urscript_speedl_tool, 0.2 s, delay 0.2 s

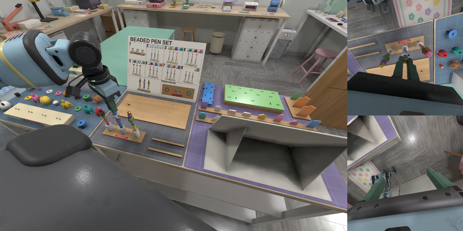R 542 165 -73, 0 100 0, 87 0 -50, 110. L -226 357 358, -1 100 -1, -76 0 65, 11. Base. Head 30 48. Camera 517, 0 74 67, 100 0 0

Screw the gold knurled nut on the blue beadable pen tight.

speedl(in_tool([0.000, 0.000, 0.000, 0.00, 0.00, 0.00]), a=5) # right
rq_move(0) # right
speedl(in_tool([0.000, 0.000, 0.000, 0.00, 0.00, 0.02]), a=5) # left
rq_move(212) # left
set_base([0.000, 0.000, 0.00])
set_head([0.00, 0.00])
